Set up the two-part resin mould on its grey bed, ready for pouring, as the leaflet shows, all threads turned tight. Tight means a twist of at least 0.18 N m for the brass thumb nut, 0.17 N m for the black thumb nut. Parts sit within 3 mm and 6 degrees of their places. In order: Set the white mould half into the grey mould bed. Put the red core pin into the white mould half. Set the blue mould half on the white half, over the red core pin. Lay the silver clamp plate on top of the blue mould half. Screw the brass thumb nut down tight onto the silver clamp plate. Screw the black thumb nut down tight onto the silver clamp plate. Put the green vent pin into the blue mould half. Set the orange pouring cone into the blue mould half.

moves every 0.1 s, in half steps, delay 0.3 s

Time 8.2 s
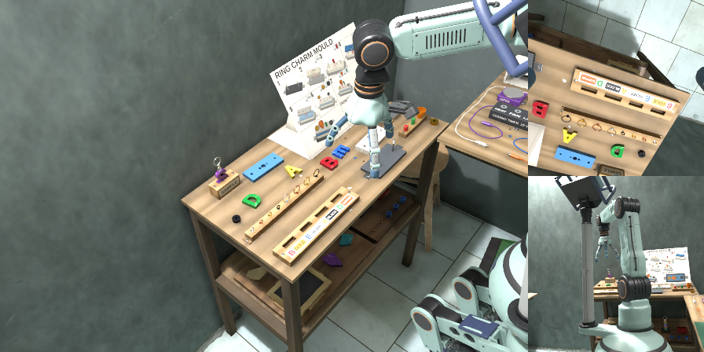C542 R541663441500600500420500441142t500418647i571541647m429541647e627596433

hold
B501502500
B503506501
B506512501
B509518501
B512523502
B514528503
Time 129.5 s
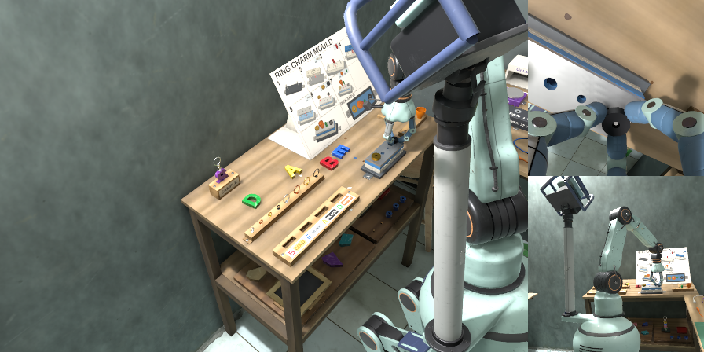C542 R579718516500600500576500565019t500482646i516508646m485509646e587601448

R502498498500612500500
R500498498500612500500
R500500498500612500500
R500500500500612500500i488495494m509490494
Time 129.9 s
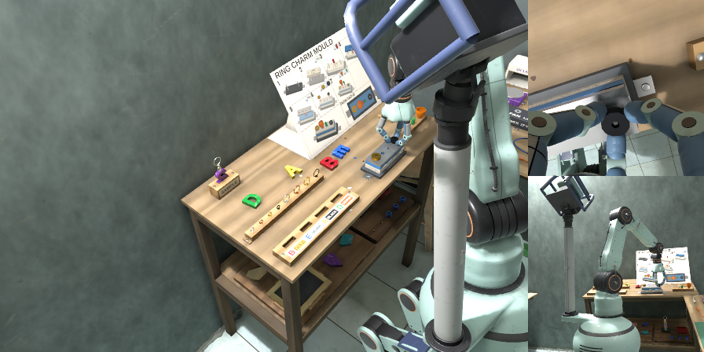C542 R579718516500600500599500486019t500482646i515508646m485509646e587601448

R500498500500604500500
R500498500502566500500
hold
R500498500500502500500
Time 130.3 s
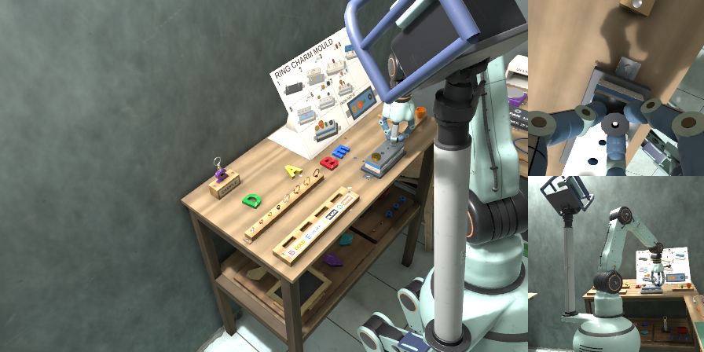C542 R579718516500600500555500417019t500482646i515508646m485509646e587601448

hold
Rt500508497i492495496m508493495
R500498500500494500500t500503499i497498499m503498499
R500498500500484500500t500499500i501501500m499500500
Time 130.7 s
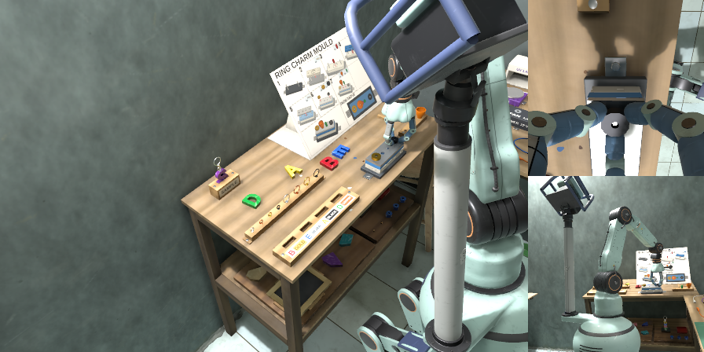C542 R579718516500600500529500404019t500482646i514509646m484508646e587601448

R500500500500464500500t500497500i503502500m497502500
R500500500500440500500
R500500498500416500500
R500500500500396500500
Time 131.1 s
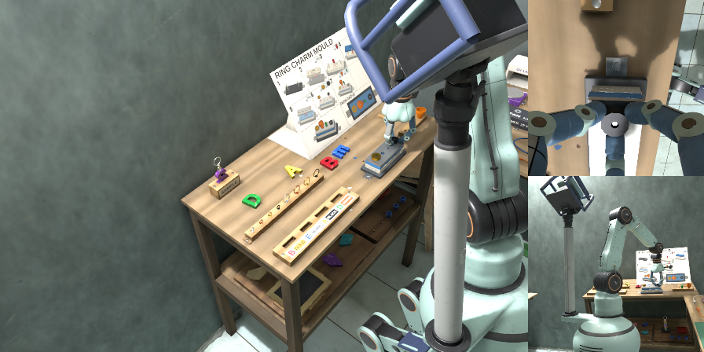C542 R579718516500600500535500406021t500481647i515509646m483509646e587601448

R500500500500390500500t500499500i501500500
R500500500500386500500i502500501
R500500500500386500500t500499500i502501501
R500500500500384500500m500501501
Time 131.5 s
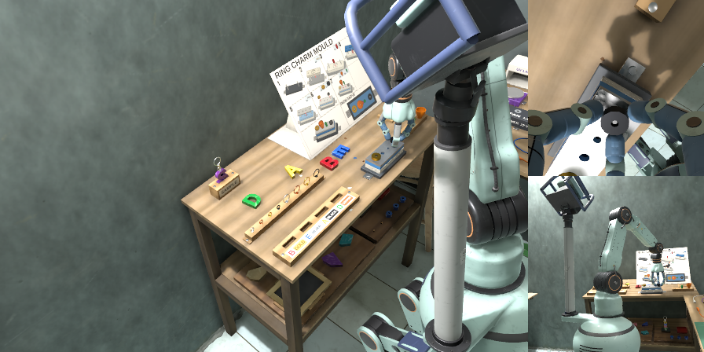C542 R579718516500600500581500442027t500479647i517511646m481510646e587601448

R500500500500386500500
R500500500500386498500
R500500500500388498500
R500500500500386500500
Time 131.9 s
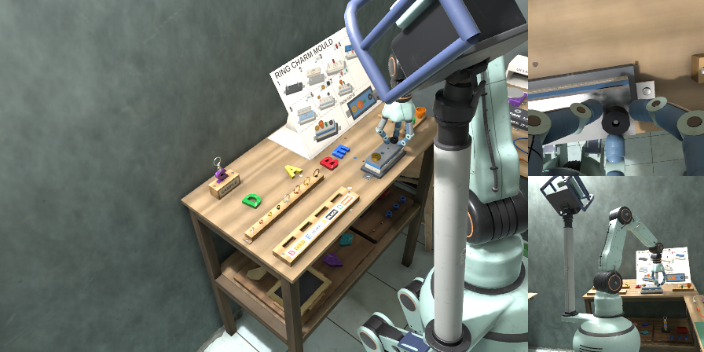C542 R579718516499600500597501524028t500478647i519511647m481510646e587601448

R500500500500386500500
R500500500500386500500
R500500500500384500500
R500500500500386500500
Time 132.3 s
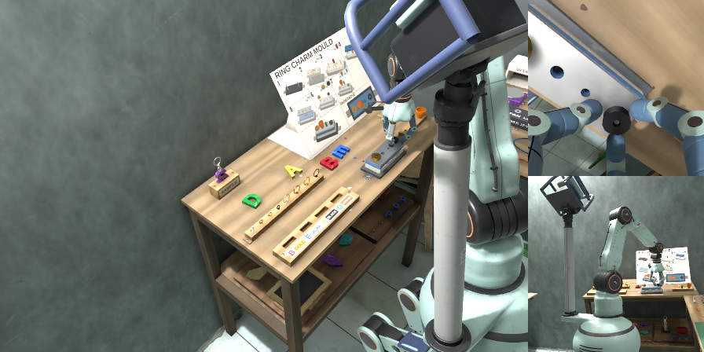C542 R579718516500600500545500589029t500478647i519511647m480511647e587601448

R500500500500386498500
R500500500500388498500
R500500500498386500500
R500500500498386500500
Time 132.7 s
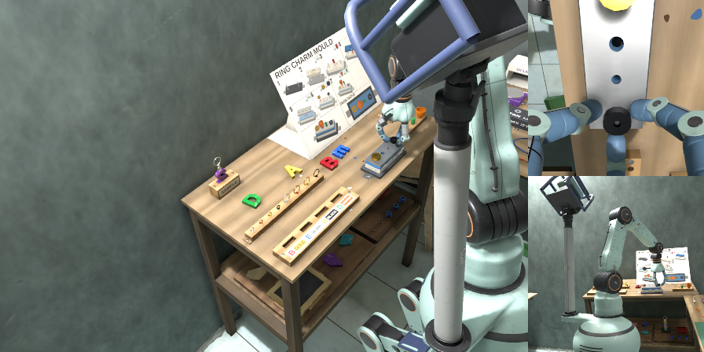C542 R579718516500600500461500592029t500478647i519511647m480511647e587601448

R500500500500386500500
R500500500500386500500
R500500500500386500500
R500500500500386500500
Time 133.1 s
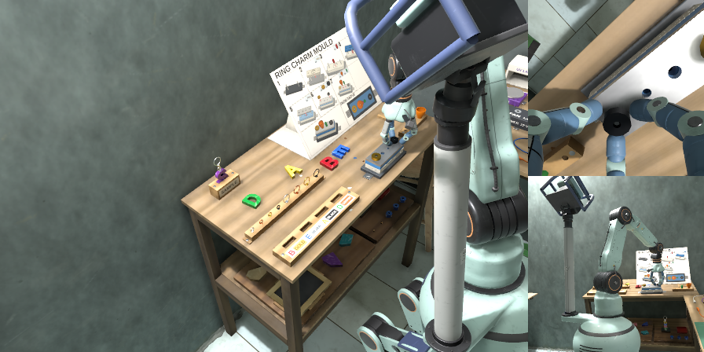C542 R579718516500600499405500531029t500478647i519511647m480511647e587601448

R500500500502386500500
R500500500502386500500
R500500500500386498500
R500500500500394498500
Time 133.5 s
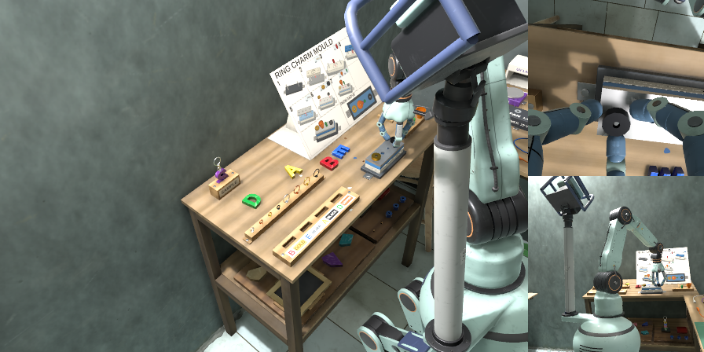C542 R579718516500600500414500448029t500478647i519511647m480511647e587601448

R500500500500434500500
hold
R500500500500496500500
hold
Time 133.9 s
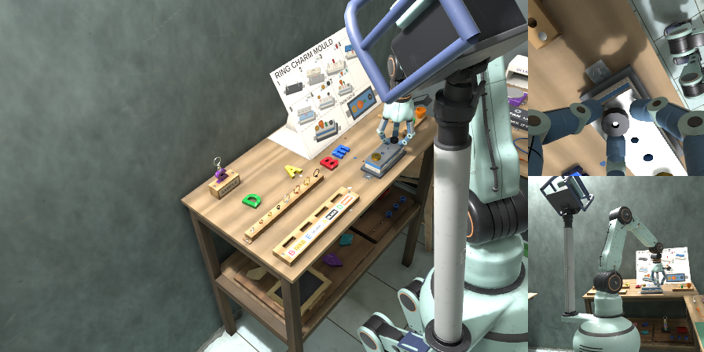C542 R579718516500600500481500402029t500478647i519511647m480511647e587601448

hold
R500500500500504500500t500505500i496497500m505497500
R500500500500506500500
R500500500500514500500t500505500i495497500m505497500
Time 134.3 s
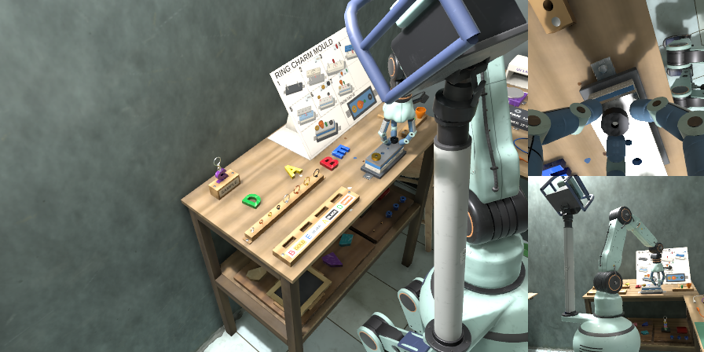C542 R579718516500600500492500400029t500478647i519511647m480511647e587601448

R500500500500526500500t500500499i495497500m501499499
R500500500500546500500t500502499i498499499m503498498
R500502500500566500500t500510496i488494494m513492493
R500502500500588500500t500518492i480490487m522486487
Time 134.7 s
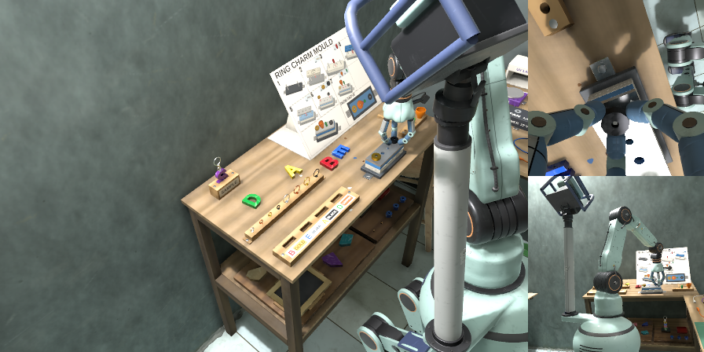C542 R579718516500600500486500401022t500481647i516509647m483510648e587601448

R500500500500602500500t500516492
R500500500500610500500t500516492i479490487m521486487
R500500500500610500500t500518491i477489486m523484485
R500498500500610500500t500520489i475487483m525483482
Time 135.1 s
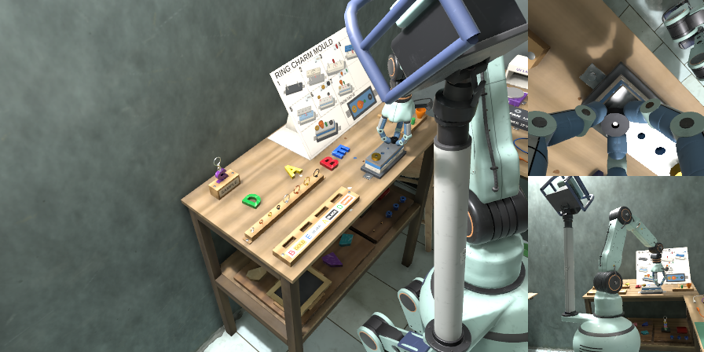C542 R579718516500600500442500419019t500482646i515508646m485510647e587601448

R500498500500610500500t500521489i474487482m526482481
R502500500500610500500
R502498500500612500500i473487482
R502498500500612500500
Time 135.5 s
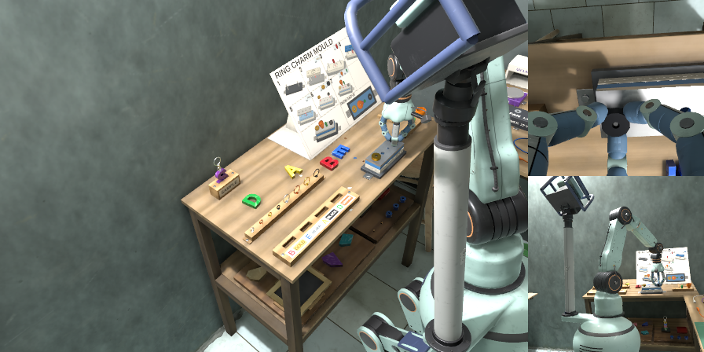C542 R579718516500600500401500487018t500483646i515508646m485510647e587601448

R502498500500610500500
R502498500500608500500
R502498500502606500500
R502498500502592500500
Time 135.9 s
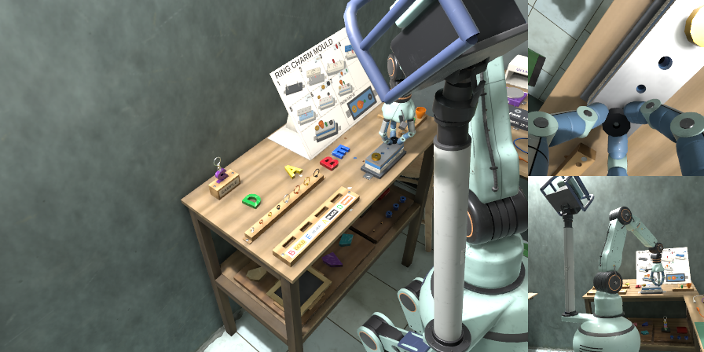C542 R579718516500600499425501566018t500484646i515508646m485510646e587601448

R502498500500574502500
R502498500500566502500t500520489m525481481
R502498500500566500500
R502498500500568500500
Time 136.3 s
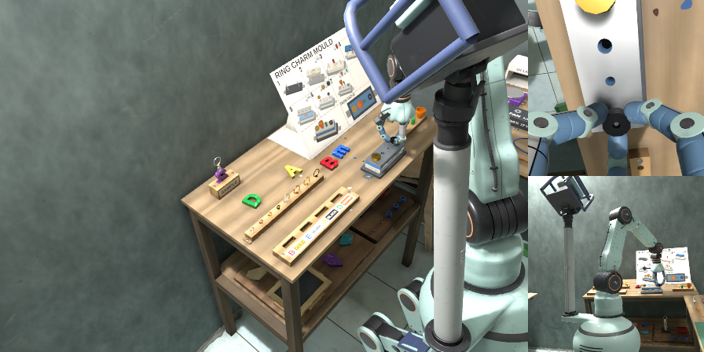C542 R579718516500600500491500600018t500484646i515508646m486510646e587601448

R502498500500566500500i472488481m525480481
R502498500500566500500
R502498500500566500500
R502498500500568500500
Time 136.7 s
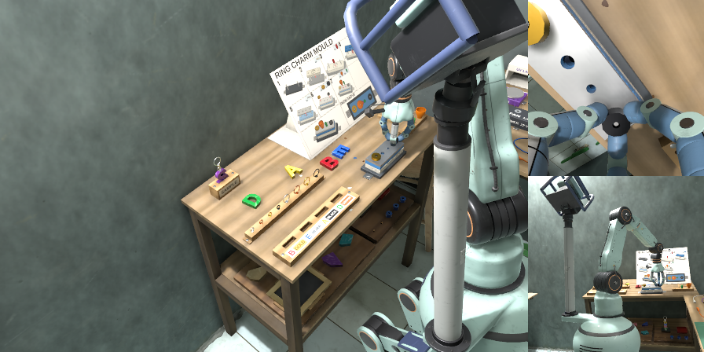C542 R579718516500600500541500591018t500483646i515507646m486510646e587601448

R502498500500564500500
R500500500500486500500
Ri471490481m523479482
hold
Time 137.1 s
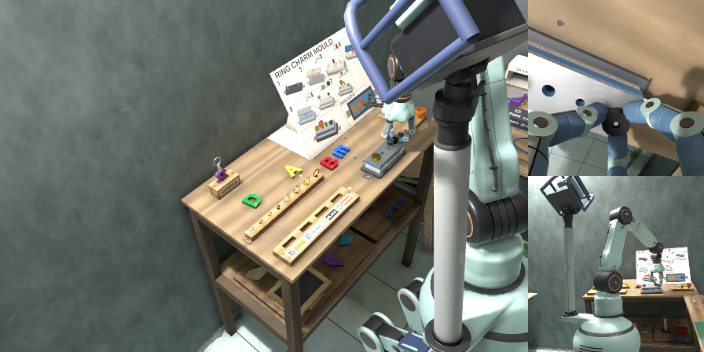C542 R579718516500600500580500560018t500483646i515507646m486510646e587601448

hold
R502500498500500500500m526482482
R502500498500502500500
R500500498500514500500
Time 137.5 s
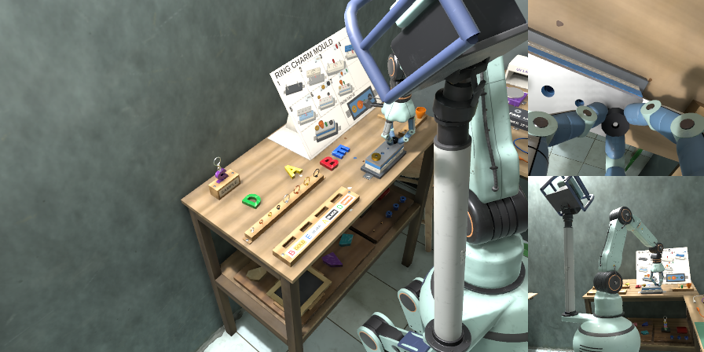C542 R579718516500600500576500565018t500483646i514509646m484508647e587601448

R500500498500526500500
R502500498500532500500
R500500500500534500500
R500500500500534500500
R500500500500530500500m523478481
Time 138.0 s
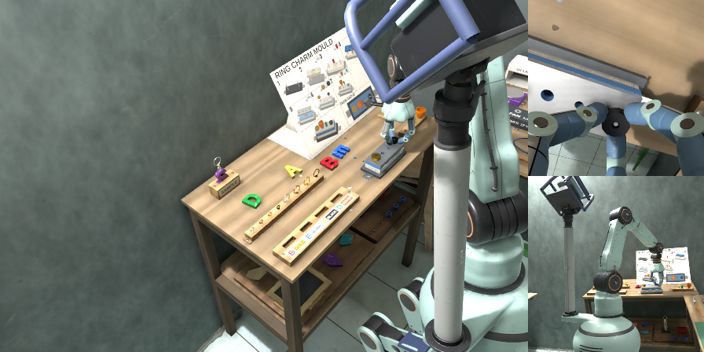C542 R579718516500600500582500558018t500483646i514508646m485509647e587601448

R502500500500522502500
R502500498500514502500i470493482m522476481
R500500498500512500500
R500500498500512500500i470495482m521474482
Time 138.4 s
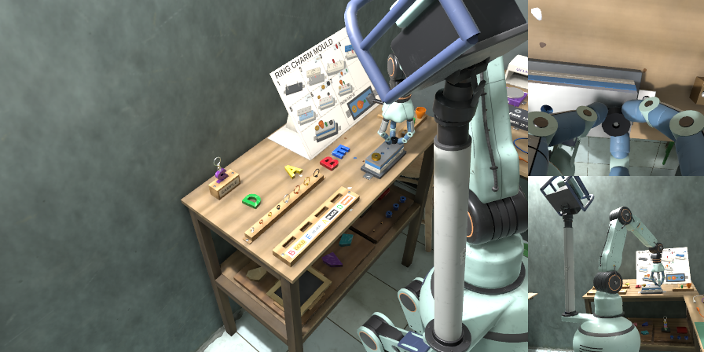C542 R579718516500600500593500537018t500483646i515505646m487512647e587601448

R500500498500512500500
R500500498502512500500i469496482m520473481
R500500498500510500500
R500500500500498500500i469497482m519471481
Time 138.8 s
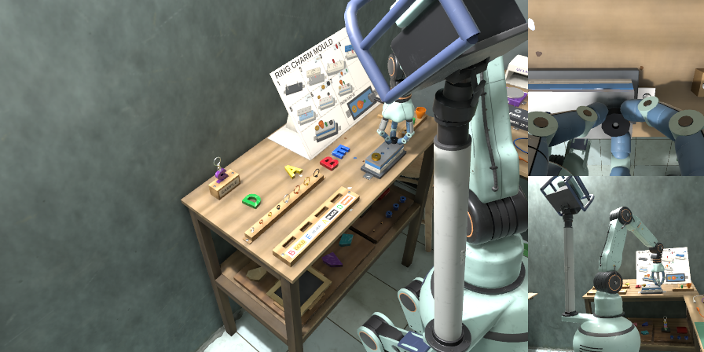C542 R579718516499600500596501527018t500483646i516504646m488513646e587601448

R500500500500496500500
Ri469499483m519470481
hold
hold
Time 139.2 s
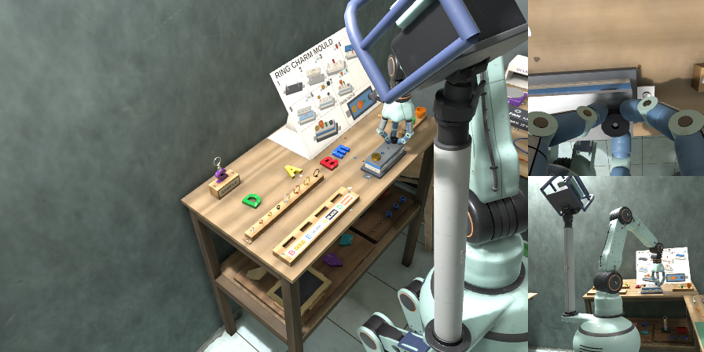C542 R579718516500600500597500524018t500483646i515504645m487513646e587601448

R500498498t501517491i474498486m517475484
Rt500507497i491498496m506490496
R500496498t500499500i501500500m499500500
R502490500500500500500t500497500i502502500m498501500
R509472511500494500500t500497500i502502500m497501500
R521456528500486500500
R540462559500472500500i501502500m498500500
R558476585500458500500i501503500m498498500
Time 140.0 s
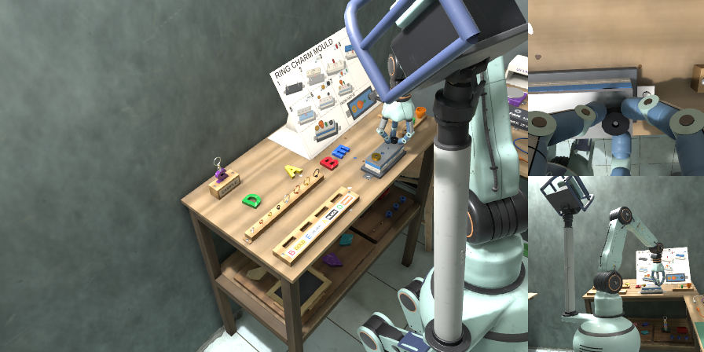C542 R579717516500600500597500524022t500481647i518504646m486514647e587601448

R565488594500452500500i500504501m498497500
R565494592502452500500t500499500
R556500579502462498500
R542506562502474498500i500501500m499499500
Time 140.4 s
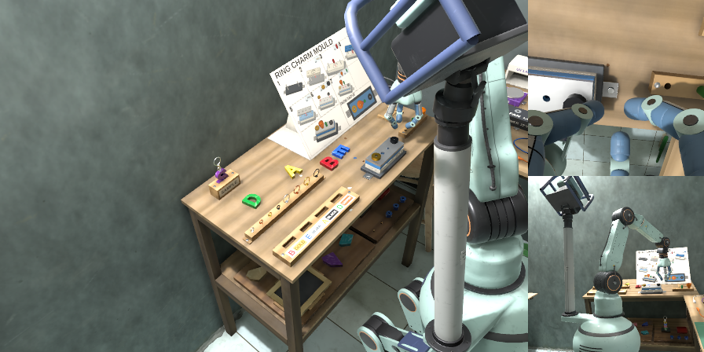C542 R587710528499600499590501544025t500479646i518507646m484514647e590603453

R526518538
R511524515502496500500
R502516504
hold
